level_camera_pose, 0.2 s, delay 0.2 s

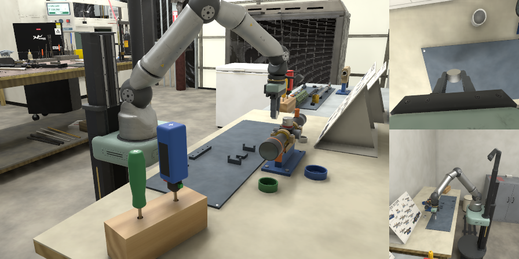R 315 307 1200, 0 100 0, -51 0 -86, 33. Base. Camera 378, 0 30 96, 100 2 0
R579577550500600500449500414033 B500500500

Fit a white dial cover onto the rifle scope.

R579561527500600500449500414023
